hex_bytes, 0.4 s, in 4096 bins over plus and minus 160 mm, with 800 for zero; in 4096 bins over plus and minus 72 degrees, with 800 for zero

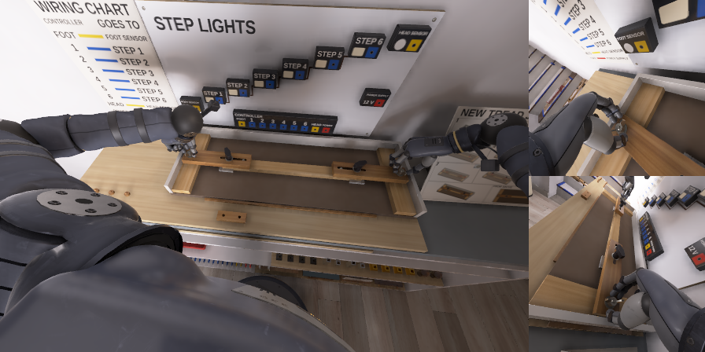R 442 507 366, 0 100 0, -92 0 38, 25, tips 15 25 124, 23 63 126, 6 67 125, -10 40 66, -21 40 59. L -257 505 443, 0 100 1, 80 0 -60, 28, tips 15 -25 124, 24 -69 125, 6 -67 125, -10 -40 66, -21 -39 60. Base. Head 26 56. Camera 1469, 0 83 56, 100 0 0

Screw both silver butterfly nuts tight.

7FE80A7FA7F97FF7FAE278018528018037DE7F98007AE8018008008008008008008058057FF7F78037FAD4E8027BB80180084D801800852801800800800800800800800800800800800
